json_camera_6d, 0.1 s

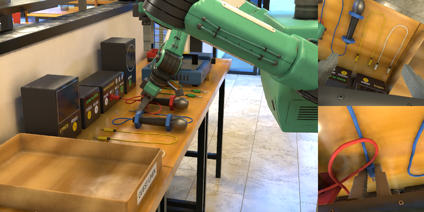R -66 13 1642, -48 78 40, -27 30 -92, 14. L -30 -186 1330, 0 95 31, -6 31 -95, 110. Base. Camera 541, 0 -95 -31
{"right": {"position": [-0.066, 0.013, 1.642], "rotation": [0.834, 0.548, -0.066, -0.269, 0.300, -0.915], "gripper": 0.014}, "left": {"position": [-0.030, -0.186, 1.330], "rotation": [0.998, 0.014, -0.054, -0.055, 0.311, -0.949], "gripper": 0.110}, "base": [0.000, 0.000, 0.000]}

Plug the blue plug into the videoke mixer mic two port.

{"right": {"position": [-0.067, 0.015, 1.642], "rotation": [0.835, 0.546, -0.066, -0.268, 0.298, -0.916], "gripper": 0.000}, "left": {"position": [-0.030, -0.186, 1.330], "rotation": [0.998, 0.014, -0.054, -0.055, 0.311, -0.949], "gripper": 0.110}, "base": [0.000, 0.000, 0.000]}
